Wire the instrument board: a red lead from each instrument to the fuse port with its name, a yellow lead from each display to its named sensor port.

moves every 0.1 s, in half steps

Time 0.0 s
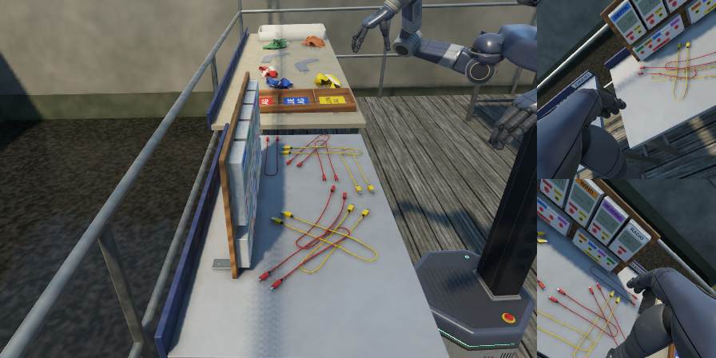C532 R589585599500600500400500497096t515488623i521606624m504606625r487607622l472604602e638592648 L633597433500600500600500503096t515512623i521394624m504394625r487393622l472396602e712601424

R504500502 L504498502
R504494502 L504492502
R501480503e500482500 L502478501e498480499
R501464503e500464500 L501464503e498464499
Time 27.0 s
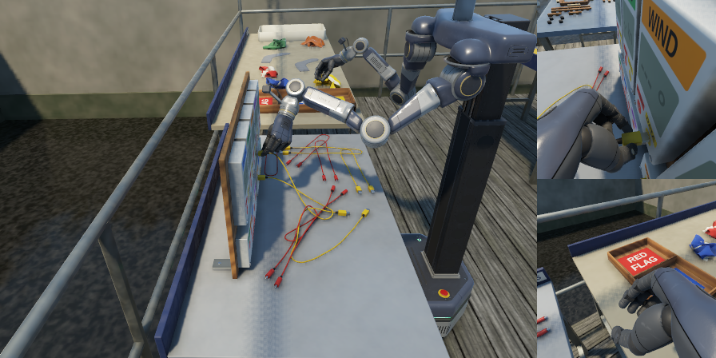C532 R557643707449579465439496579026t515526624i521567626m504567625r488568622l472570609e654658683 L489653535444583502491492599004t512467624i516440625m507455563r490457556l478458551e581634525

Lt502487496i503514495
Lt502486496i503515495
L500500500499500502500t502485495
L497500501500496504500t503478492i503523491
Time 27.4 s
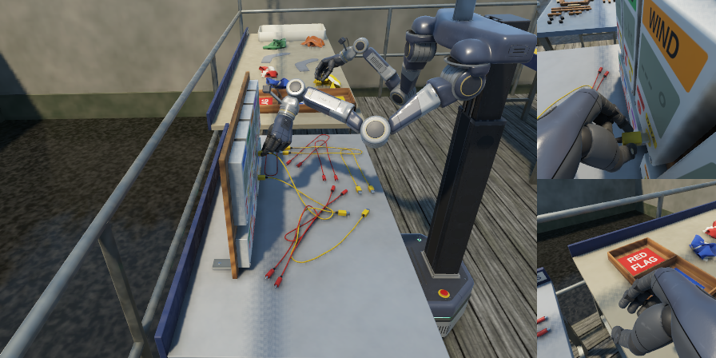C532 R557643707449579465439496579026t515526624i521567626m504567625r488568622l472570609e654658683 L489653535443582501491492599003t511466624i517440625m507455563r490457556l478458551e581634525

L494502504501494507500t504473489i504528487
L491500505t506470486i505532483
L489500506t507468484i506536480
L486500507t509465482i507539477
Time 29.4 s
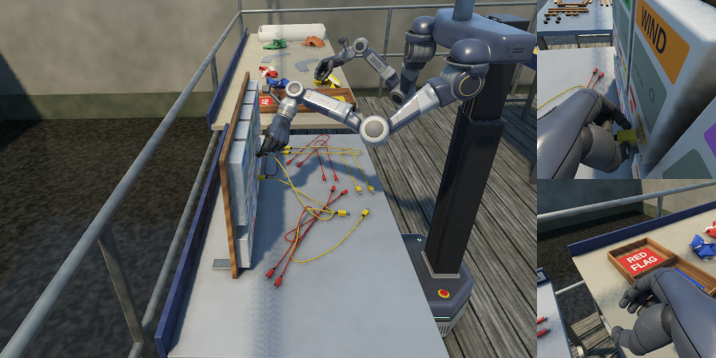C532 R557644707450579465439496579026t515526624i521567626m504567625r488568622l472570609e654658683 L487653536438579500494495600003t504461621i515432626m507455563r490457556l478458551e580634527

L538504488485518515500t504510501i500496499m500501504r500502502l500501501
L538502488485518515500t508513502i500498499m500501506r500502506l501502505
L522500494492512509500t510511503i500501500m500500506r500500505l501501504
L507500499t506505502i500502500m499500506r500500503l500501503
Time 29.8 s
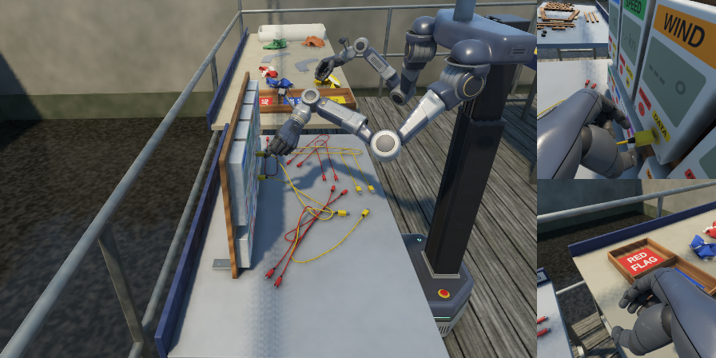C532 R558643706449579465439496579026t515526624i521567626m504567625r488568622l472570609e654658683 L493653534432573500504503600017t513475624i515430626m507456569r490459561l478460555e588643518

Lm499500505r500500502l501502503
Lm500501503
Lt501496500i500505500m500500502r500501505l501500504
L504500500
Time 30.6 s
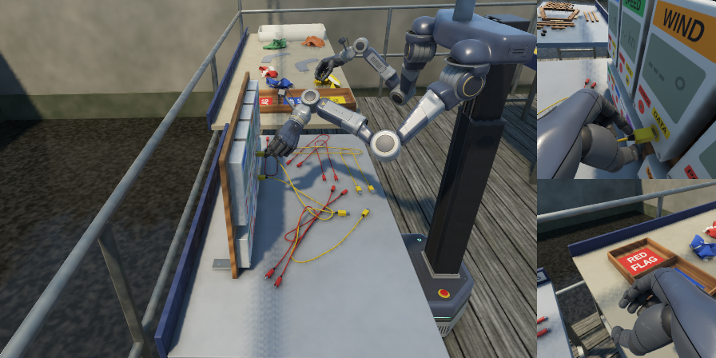C532 R557643707449579465439496579026t515526624i521567626m504567625r488568622l472570609e654658683 L493654535432573500504503600006t515469625i515440626m506457574r490460566l479461560e588643518

Lt500494500i500503500
Lt500494499i500501499
L503498499t500494499
Li501507498r500500499
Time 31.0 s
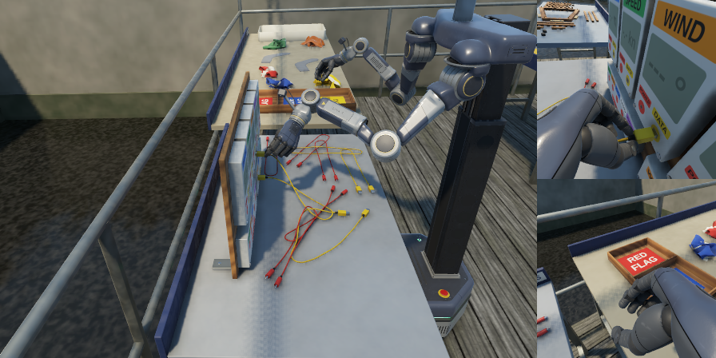C532 R557643707449579465439496579026t515526624i521567626m504567625r488568622l472570609e654658683 L493654535432573500504503600000t515463624i516441625m506456575r490460566l479461560e588643518

Lt501494498i502511498m500500497r500500497l500500498
L501498498500498500500t501494497i502511497l500500497
L495498502503494497500t501492497i502511497m500500497r500500497
L491496507506490496500t501490497i502511496m500500497r500500497l501500497
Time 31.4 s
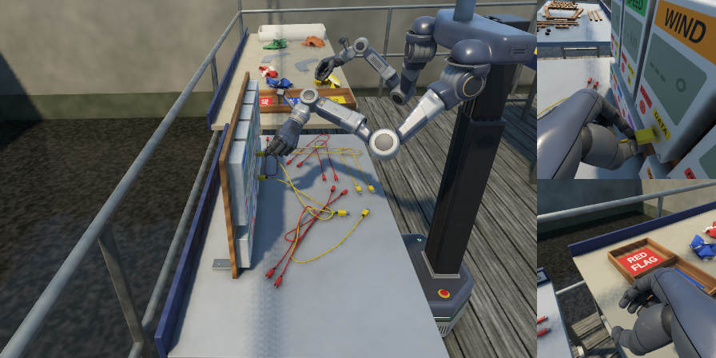C532 R558643706449579465439496579026t515526624i521567626m504567625r488568622l472570609e654658683 L493654535433574499500502600000t514463624i516445626m506456571r491460563l479461557e587642519

L488496508505494498500t502489497i502512496m500500497r500500497
L484496506t502489497i502514495m500500497r500500497l500499498
L480496507t503488496i503515494m500500497l500499498
L477496508t503487495i503517493m500500497r499499498
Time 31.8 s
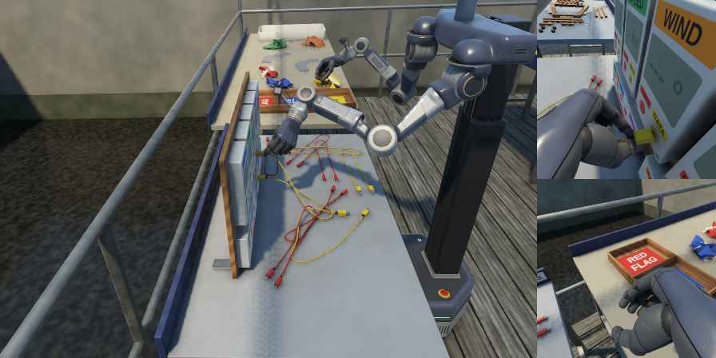C532 R558643706449579465439496579026t515526624i521567626m504567625r488568622l472570609e654658683 L492653535434575498498500600000t514461624i516445626m506456567r491460560l479460554e585640522

L475496509t503486495i503518493l500499498
L477498508t503485494i503519492m500499498
Lt504484494i504520492r500499499
Lt504483494i504522491
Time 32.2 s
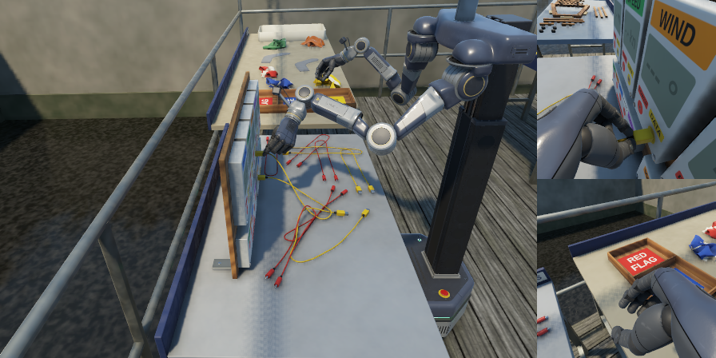C532 R558643706449579465439496579026t515526624i521567626m504567625r488568622l472570609e654658683 L491653535435576498497500600000t513460623i516444626m506455565r490459558l479459553e584639523

Lt504482493i504523490m500500499r500499499
hold
L480498507t504481492i504524489m500500499r500499499l500499499
L490498502t503489495i502516493m500501501r500500501l500500501
L501500498t502504500i500500498m500502504r500500502l501502503
L501498498t501514501i499489499m500501508r500501507l501502506
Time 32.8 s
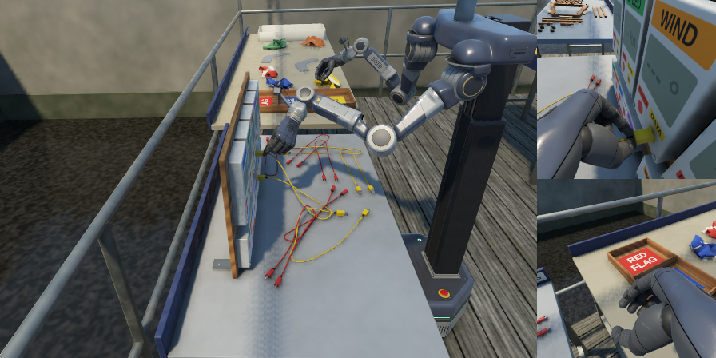C532 R557643707449579465439496579026t515526624i521567626m504567625r488568622l472570609e654658683 L491654535434575499498500600000t514461623i516444625m506456566r490458559l479459553e585640522

L502492501t501515501i499486500l500501503
L511472500t501514501i499486501m500500505l500500502
L526454496t501505500m500500502r500500502l500500502
L551448493500502500500i500499500m500500502r500500502e507502479
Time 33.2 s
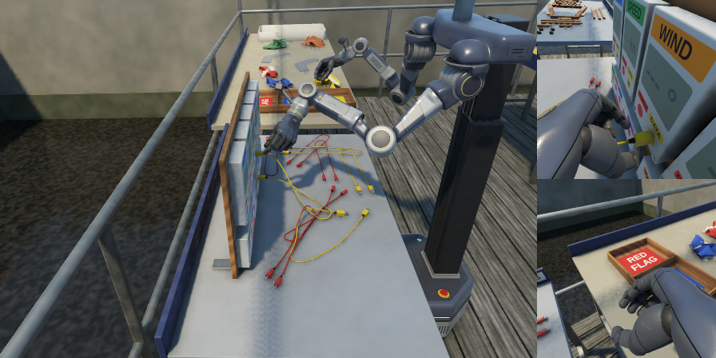C532 R557644707450579465439496579026t515526624i521567626m504567625r488568622l472570609e654658683 L493648536434575499499500600019t515477624i515429625m507457573r490459565l479461558e585640521

L573456492500506500500t500499500i500502500e520514469
L568476488500518500500l500500501
L550494484500530500500
L533506484501536498500
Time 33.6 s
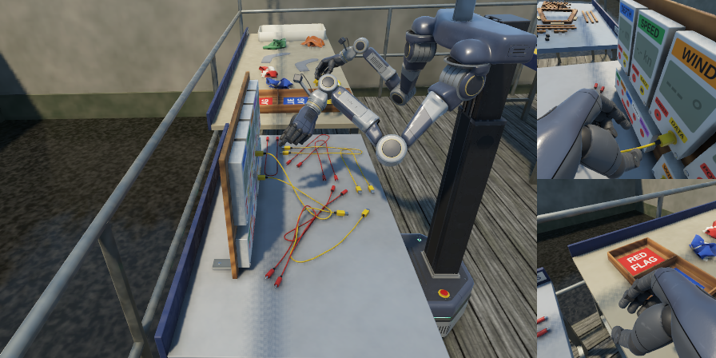C532 R558643707449579465439496579026t515526624i521567626m504567625r488568622l472570609e654658683 L507642534434575508512500599017t515476624i515431625m507457574r490459566l478461559e593646512

L523510486500536500500
L516512487500536500500
L514512487500538500500e549522467
L514512487500538500500e549518467
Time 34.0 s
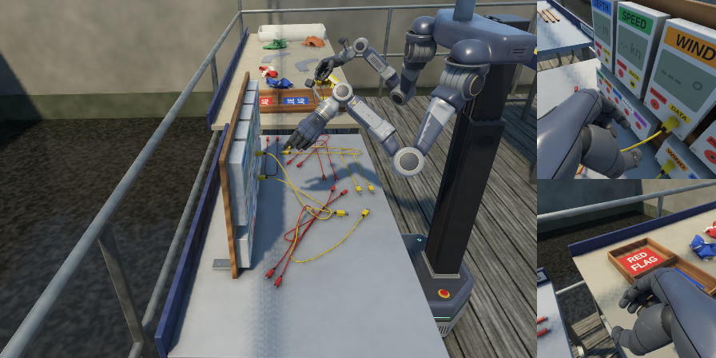C532 R557643707450579465439496579026t515526624i521567626m504567625r488568622l472570609e654658683 L511645532439575526539500592017t515476624i515431625m507457574r490459566l478461559e604652505

L516512487500536500500
L516512487500536500500
L514510487500536500500
L514510487500536500500
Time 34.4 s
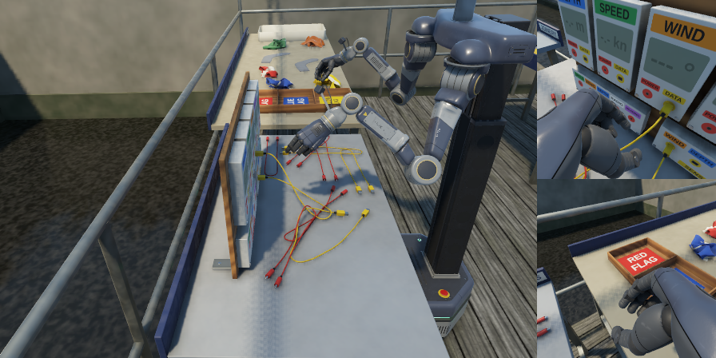C532 R557643707449579465439496579026t515526624i521567626m504567625r488568622l472570609e654658683 L514648530449575541563501578017t515476624i515431625m507457574r490459566l478461559e614656500

L516510487499536502500
L518512488501536503500e537502479
L518512488502536501500
L518512488500538500500
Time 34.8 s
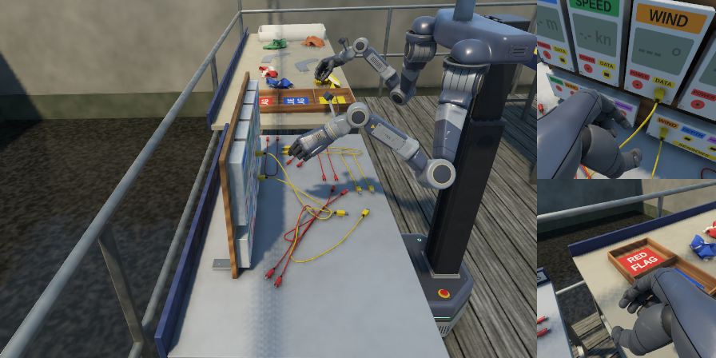C532 R557643707449579465439496579026t515526624i521567626m504567625r488568622l472570609e654658683 L518651528461575554581501558017t515476624i515431625m507457574r490459566l478461559e623657496

L517512490500538500500
L517510490500536500500
L517510490500536500500
L519512491500536500500
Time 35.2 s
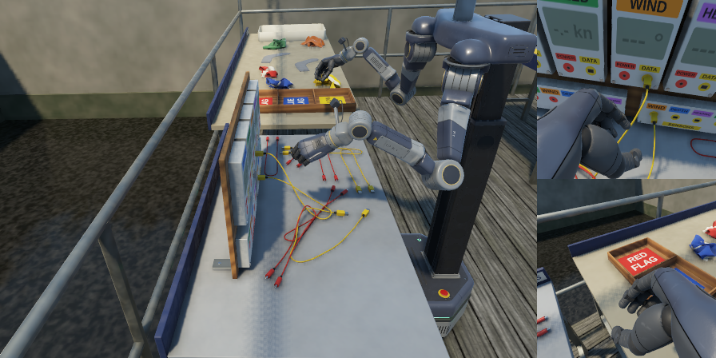C532 R557643707449579465439496579026t515526624i521567626m504567625r488568622l472570609e654658683 L522653526477575562594501533017t515476624i515431625m507457574r490459566l478461559e626655492

L521512492500538500500
L522510494499538502500
L524510495499536502500e499486482
L528512497500536500500
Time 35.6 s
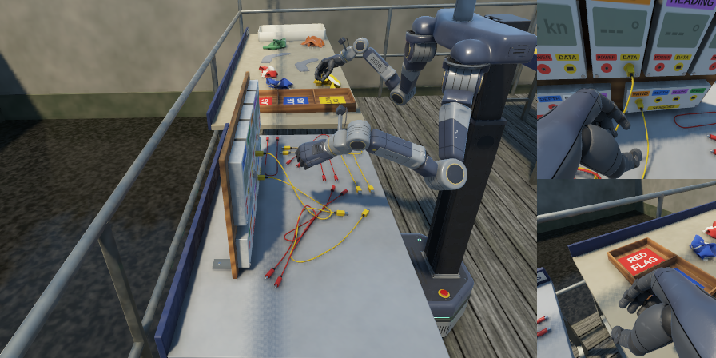C532 R557643706449579465439496579026t515526624i521567626m504567625r488568622l472570609e654658683 L527656525495575566600502506017t515476624i515431625m507457574r490459566l478461559e626653489

L531512498500538500500
L532510501502538501500
L533510503502536501500
L535510504500536500500
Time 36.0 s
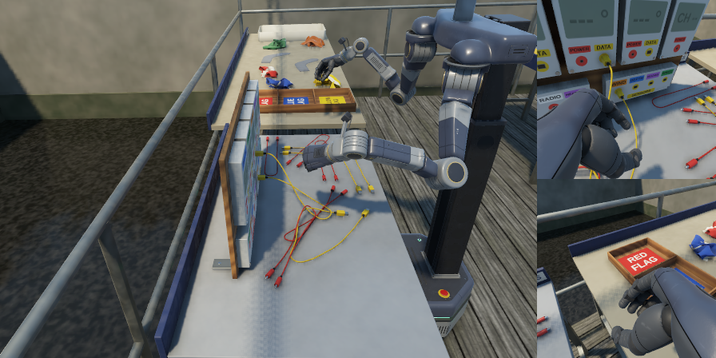C532 R557643706449579465439496579026t515526624i521567626m504567625r488568622l472570609e654658683 L534659525513574566598502478017t515476624i515431625m507457574r490459566l478461559e625651487

L536510502500536500500
L536510502500536500500
L535512504500536500500e485484489
L535512504500538500500
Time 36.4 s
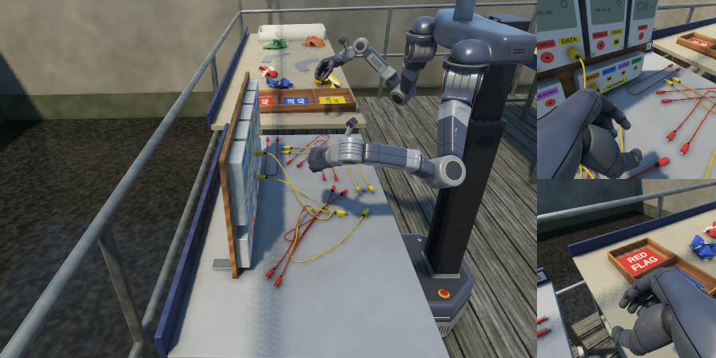C532 R557643706449579465439496579026t515526624i521567626m504567625r488568622l472570609e654658683 L542661526530575560588502453017t515476624i515431625m507457574r490459566l478461559e622648485

L532510501500538500500
L530512502500536500500
L530512502500536500500
L528512501500536500500
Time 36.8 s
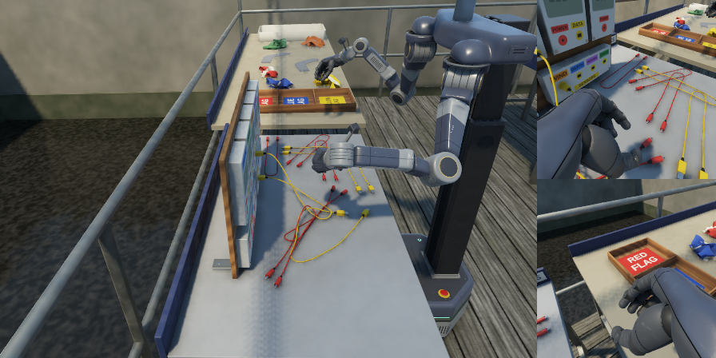C532 R557643706450579465439496579026t515526624i521567626m504567625r488568622l472570609e654658683 L549664526545575549571503430017t515476624i515431625m507457574r490459566l478461559e618646485

L526510500502536501500
L524510499500536500500
L522510499500536500500e470478498
L522510499500536500500e472472494
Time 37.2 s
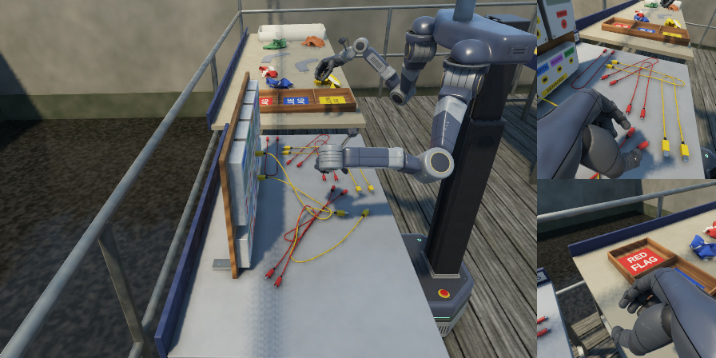C532 R557643706449579465439496579026t515526624i521567626m504567625r488568622l472570609e654658683 L555666525557574535550503413017t515476624i515431625m507457574r490459566l478461559e612642485

L525512498500536500500e473470493
L525512498500536500500e472468494
L524510499500536500500e471468496
L522510501500532500500e476470496
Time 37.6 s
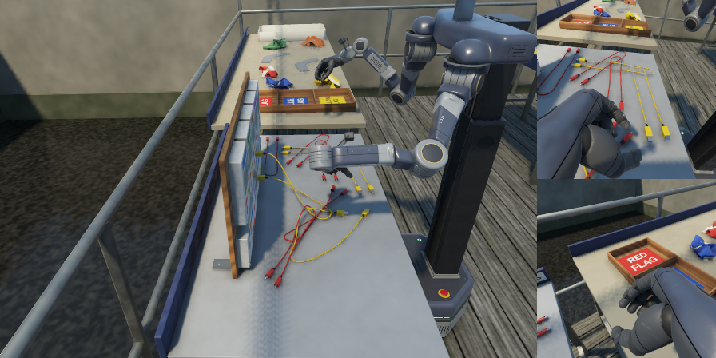C532 R557643706449579465439496579026t515526624i521567626m504567625r488568622l472570609e654658683 L560669524564574518524503403017t515476624i515431625m507457574r490459566l478461559e607635483

L520508500500528500500e479476498
L512504498500516500500e487486501
Le493494501
hold
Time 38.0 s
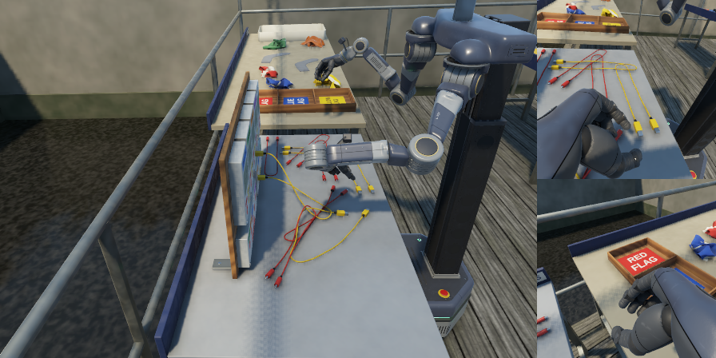C532 R557643707450579465439496579026t515526624i521567626m504567625r488568622l472570609e654658683 L562670524566574510511503401017t515476624i515431625m507457574r490459566l478461559e604632483

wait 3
L504500502
hold
L502498501
hold
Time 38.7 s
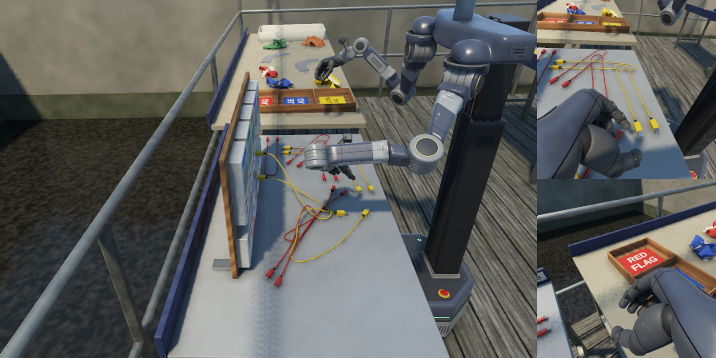C532 R557643706449579465439496579026t515526624i521567626m504567625r488568622l472570609e654658683 L562670524566574510511503401017t515476624i515431625m507457574r490459566l478461559e604632483

hold
B500501499
B502508493
B506522483
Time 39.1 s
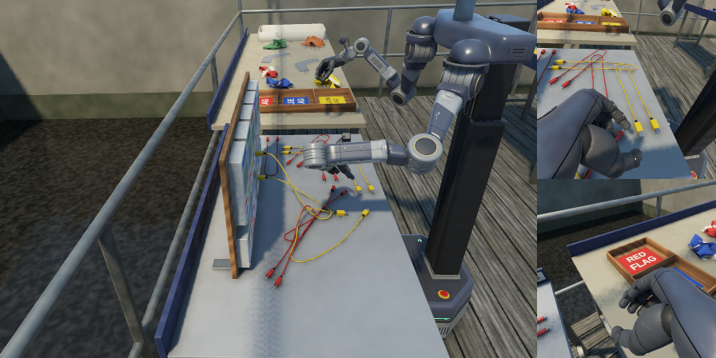C532 R559644707449579465440497580026t515526624i521567626m504567625r488568622l472570609e654658682 L561670524566574509510503401017t515476624i515431625m507457574r490459566l478461559e603632482

B511536472
B514547463
B516552458
B516553458
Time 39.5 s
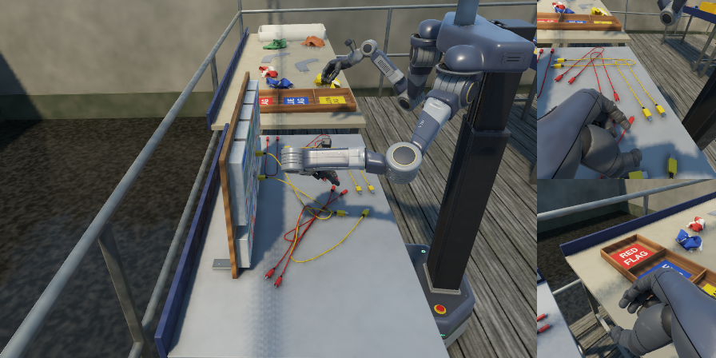C532 R565643696446579472450496586026t515526624i521567626m504567625r488568622l472570609e657658665 L547671515567574501499503400017t515476624i515431625m507457574r490459566l478461559e585632471

B514548462
B511538469
B507524479
B503509491
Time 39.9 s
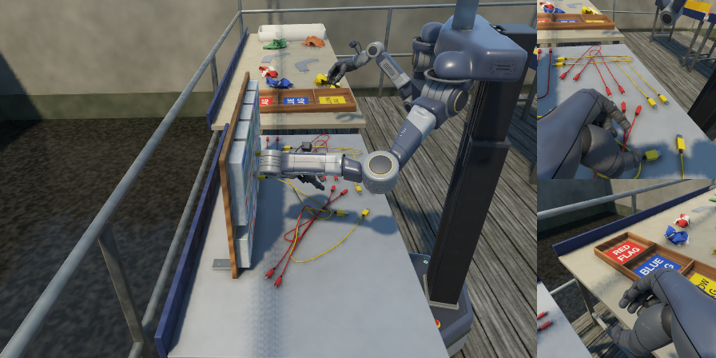C532 R569643690443579477457496590026t515526624i521567626m504567625r488568622l472570609e659658648 L536671510567574496490504401017t515476624i515431625m507457574r490459566l478461559e569632462

hold
hold
hold
hold
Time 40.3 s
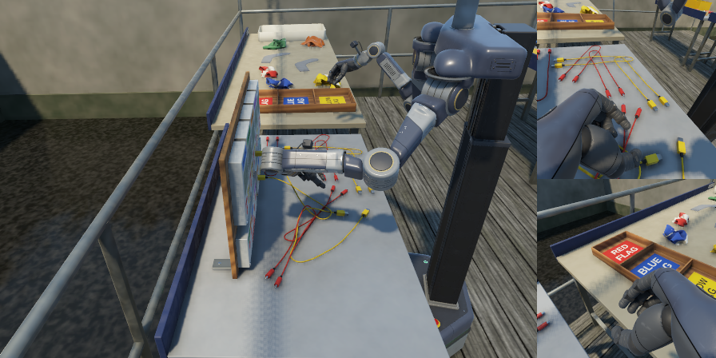C532 R570644692443579476457496590026t515526624i521567626m504567625r488568622l472570609e659658648 L537670512567574496490503401017t515476624i515431625m507457574r490459566l478461559e569632463

hold
hold
hold
hold
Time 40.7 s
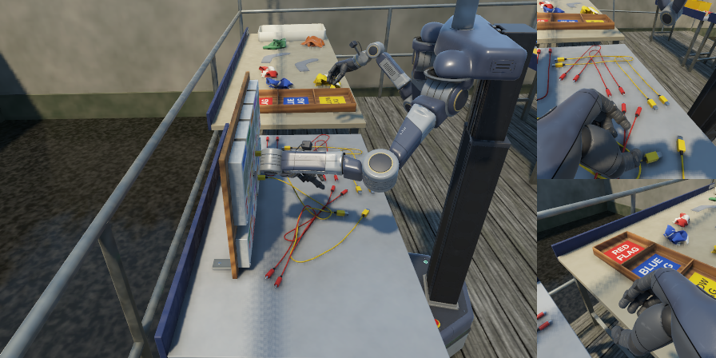C532 R570643691443579476457496590026t515526624i521567626m504567625r488568622l472570609e659658648 L537670511567574496490503401017t515476624i515431625m507457574r490459566l478461559e569632463

L503530503e497498503
L505564504e496504509
L514580504e503518512
L522578501e511528511
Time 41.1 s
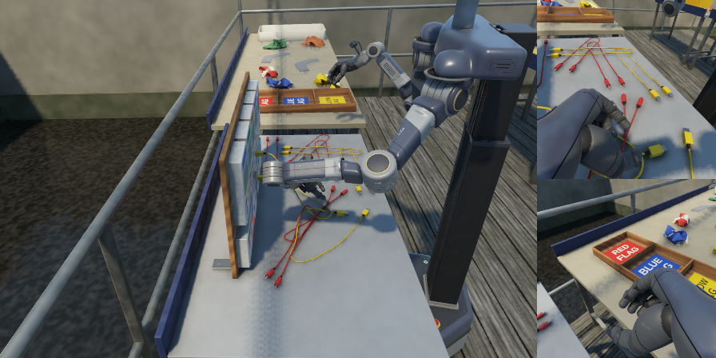C532 R570643691443579476457496590026t515526624i521567626m504567625r488568622l472570609e659658648 L538684512567574496490503401017t515476624i515431625m507457574r490459566l478461559e569634464

L526562500e515526504
L525542498
L516520498
hold
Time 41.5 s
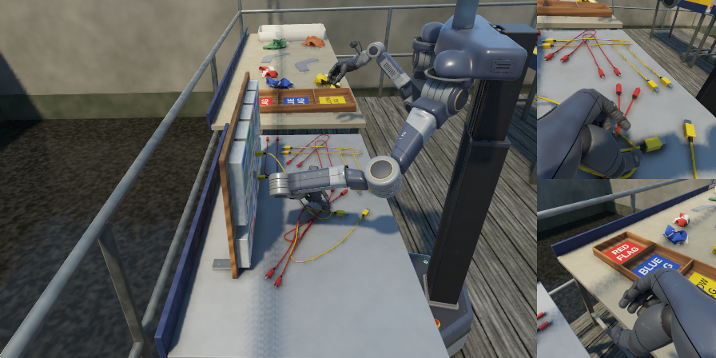C532 R570643691443579476457496590026t515526624i521567626m504567625r488568622l472570609e659658648 L542692512567574496490503401017t515476624i515431625m507457574r490459566l478461559e572638464

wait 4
L501498498
hold
hold
hold
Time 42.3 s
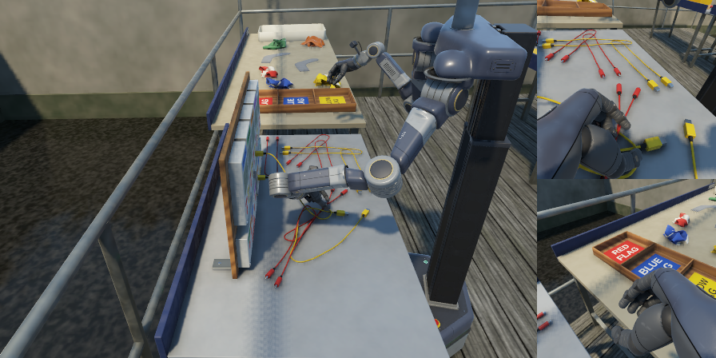C532 R570643691443579476457496590026t515526624i521567626m504567625r488568622l472570609e659658648 L542692512567574496490503401017t515476624i515431625m507457574r490459566l478461559e572638464

L528510497501502507500
L552520496503500514500
L550530500503500512500
L535536500501500507500
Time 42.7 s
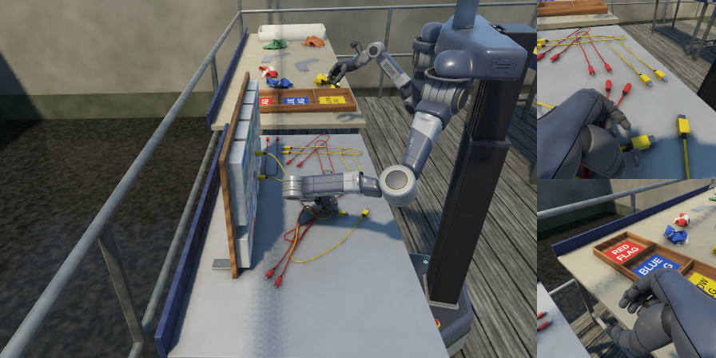C532 R570643691443579476457496590026t515526624i521567626m504567625r488568622l472570609e659658648 L550697512561579497489504401017t515476624i515431625m507457574r490459566l478461559e581643460

L520534500
L509526499
L504514500
hold
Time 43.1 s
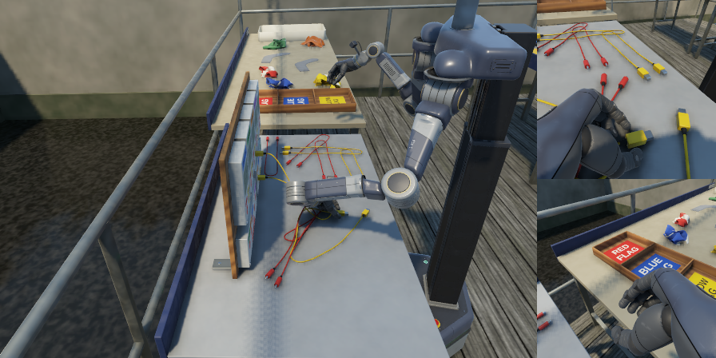C532 R570643691443579476457496590026t515526624i521567626m504567625r488568622l472570609e659658648 L552702512561579497490504401017t516476624i515431625m507457574r490459566l478461559e584645460

hold
Lt499497500i500505500
hold
Lt499497500i500505500
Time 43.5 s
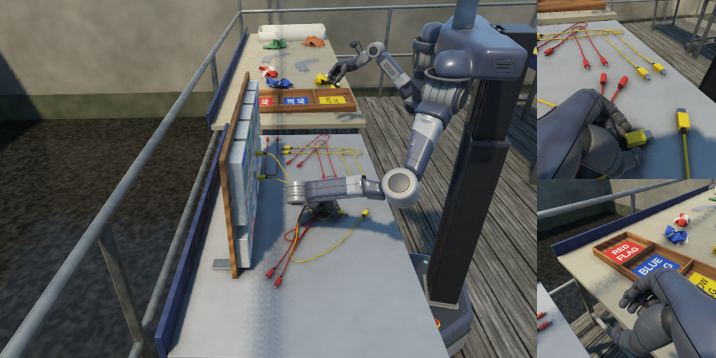C532 R570643691443579476457496590026t515526624i521567626m504567625r488568622l472570609e659658648 L552702512561579496490503401014t517474624i515435626m507457574r490459566l478461559e584645460

L503502499t498496500i500505500
Lt498496500i500505500
Lt498496500i500506500
Lt498495500i501506500
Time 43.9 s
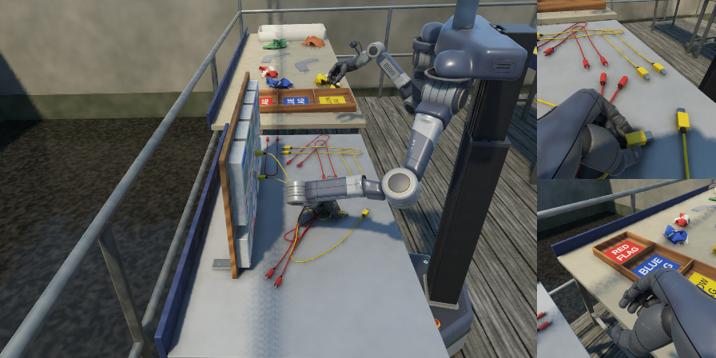C532 R570643691443579476457496590026t515526624i521567626m504567625r488568622l472570609e659658648 L552702511561579496490503401008t517472625i516441626m507457574r490459566l478461559e584645460

Lt498495500i501506500
Lt498499500i500502500
Lt499488497i502512496m500500499r500500499l501500499
Lt500478493i504521491m500500497r500500497l501500497
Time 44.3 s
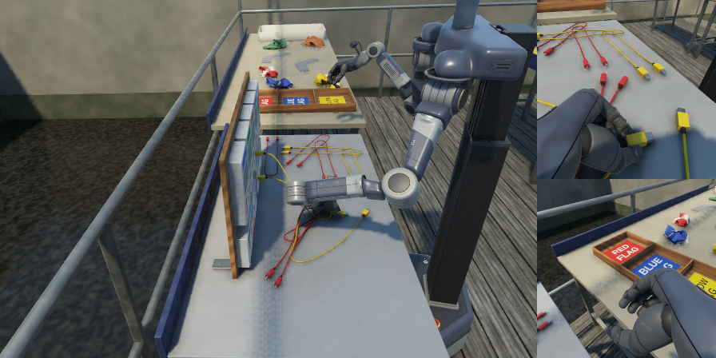C532 R570643691443579476457496590026t515526624i521567626m504567625r488568622l472570609e659658648 L552702512561579496490503401006t517471625i516444626m507457574r490459566l479461559e584645460

Lt501471489i505527487
L503490499m500500497r500500497l501500497e498492495
L502466501m500500497r500500497e499486487
L493444501500492500500t501476492i503523490m500500497l500500498
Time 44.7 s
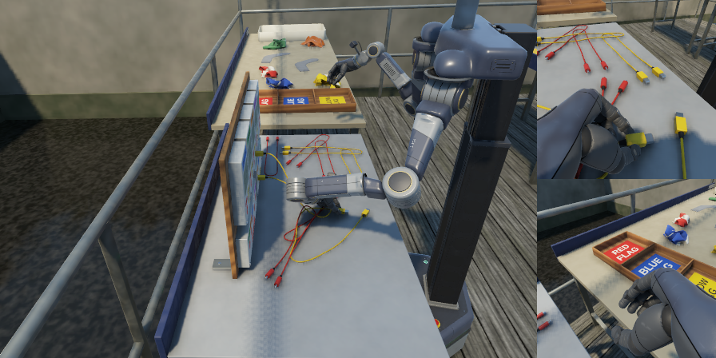C532 R570643691443579476457496590026t515526624i521567626m504567625r488568622l472570609e659658648 L552697512561580497490503401005t515470625i517444626m507457570r490459562l479461555e584644459

L483430504500480500500t501484495i502516494m500500497r500500497l500500498
L475432507500470500500t501487496i502513495m500500497l500500498
L472444510501466498500m500500497r500499497l500499498
L471454512501464498500m500500497l500499498e513494486
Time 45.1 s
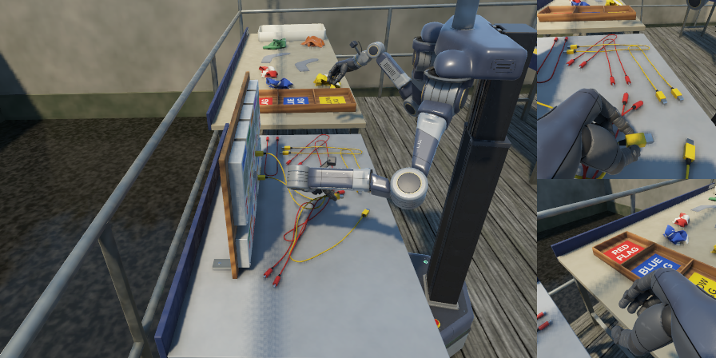C532 R570643691443579476457496590026t515526624i521567626m504567625r488568622l472570609e659658648 L546684514560579510513503401005t515470624i516444626m507456566r490459558l479460553e586642455

L469458511501462498500m500500497r500499498
L470460509500462500500
L472460510502464501500m500499498r499499498l500499499
L474462511503464499500
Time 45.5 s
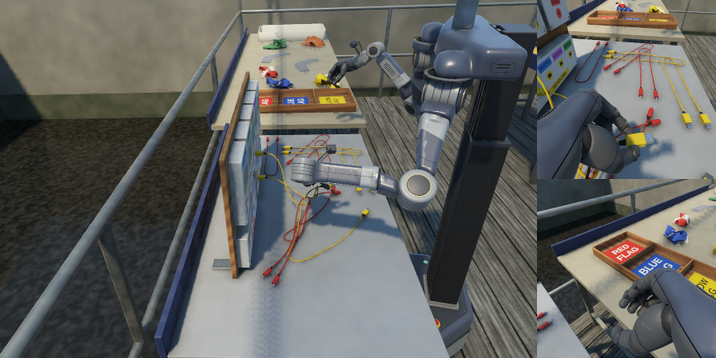C532 R570643691443579476457496590026t515526624i521567626m504567625r488568622l472570609e659658648 L539675517555579527540504408006t515470624i516444626m507456563r490458556l478459551e590642453

L471464512501464498500
L471464512500464500500e515498491
L473466512500464500500e517498490
L476468511500464500500e518502493
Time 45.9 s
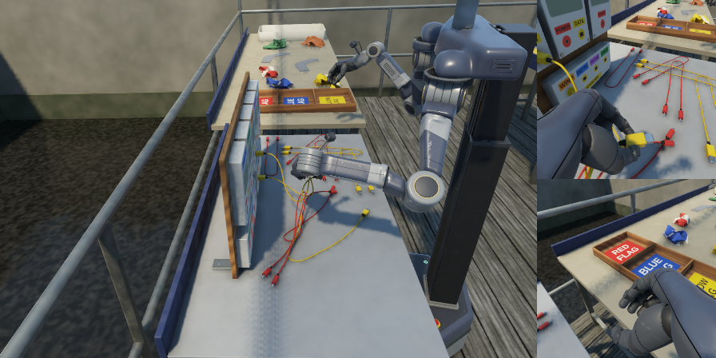C532 R570643691443579476457496590026t515526624i521567626m504567625r488568622l472570609e659658648 L532667520547578541563503423006t515470624i516444626m507455563r490458556l478459551e594642451

L477470514502464501500e519506497
L476474516502464501500e516506498
L476476516501462498500
L478478515501462498500
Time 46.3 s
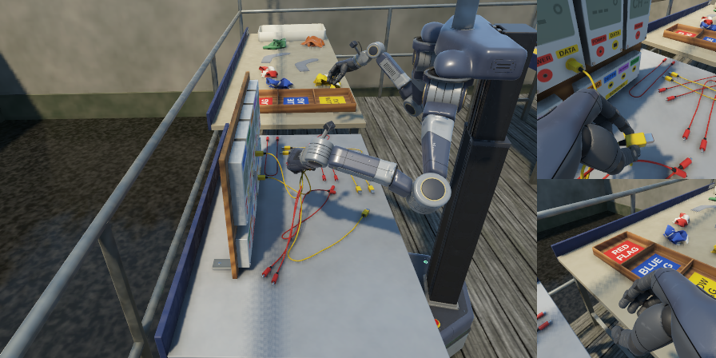C532 R570643691443579476457496590026t515526624i521567626m504567625r488568622l472570609e659658648 L526662524534578553582503443006t515470624i516444626m507455563r490458556l478459551e597643450

L478478515500464500500
L478478517500464500500
L478478517500464500500
L479480519502464501500e501498498
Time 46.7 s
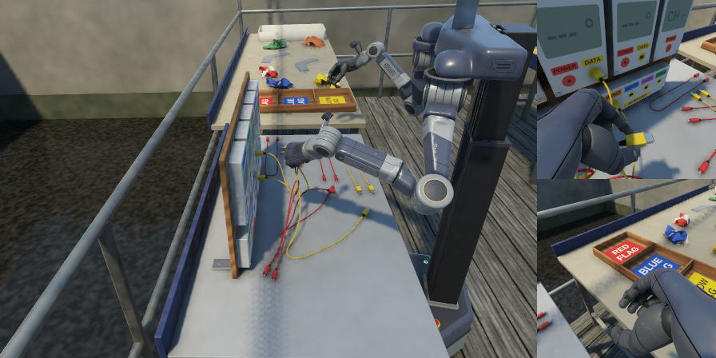C532 R570643691443579476457496590026t515526624i521567626m504567625r488568622l472570609e659658648 L520657528518578560595503468006t515470624i516444626m507455563r490458556l478459551e599644450

L482482523502464501500e496498498
L485486526500462500500
L488488532500462500500
L492492538502464501500
